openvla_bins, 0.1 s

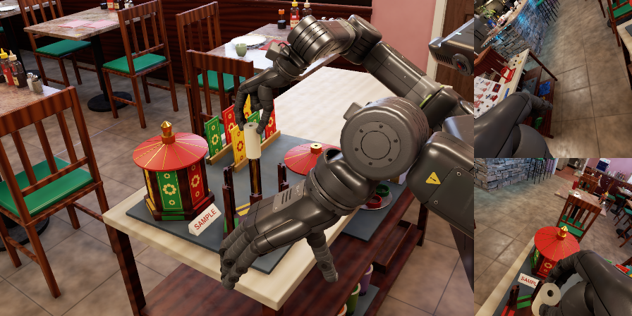R 32 -70 994, -10 95 29, -79 -25 55, 25, tips 15 26 125, 24 66 126, 6 66 125, -10 42 56, -22 42 51. L 54 137 557, 8 86 51, 98 2 -19, 96, tips 15 12 123, 21 -106 124, 4 -106 125, -13 -107 122, -28 -104 102. Base. Camera 748, -8 -86 -51

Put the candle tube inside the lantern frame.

129 138 133 127 128 128 28 128 128 128 128 128 128 128 128 128 128 128 128 128 128 128 128 128 128 128 128 128 255 128 128 128 128 128 128 128 128 128 128 128 128 128 128 128 128 128 128
